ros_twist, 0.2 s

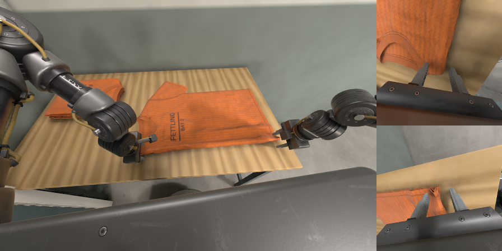R 338 -461 30, 25 -1 -97, -97 5 -25, 49. L 370 163 30, 25 -2 -97, -97 5 -25, 50. Base. Head -8 56. Camera 120 -11 566, 55 -8 -83, -14 -99 0

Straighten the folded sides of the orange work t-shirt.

right_twist: {linear: {x: -0.016, y: 0.000, z: 0.040}, angular: {x: 0.01, y: 0.12, z: 0.00}}
right_gripper: {position: 0.049}
left_twist: {linear: {x: -0.017, y: 0.000, z: 0.041}, angular: {x: 0.01, y: 0.13, z: 0.01}}
left_gripper: {position: 0.050}
cmd_vel: {linear: {x: 0.000, y: 0.000}, angular: {z: 0.00}}
head: {pan: 0.00, tilt: 0.00}
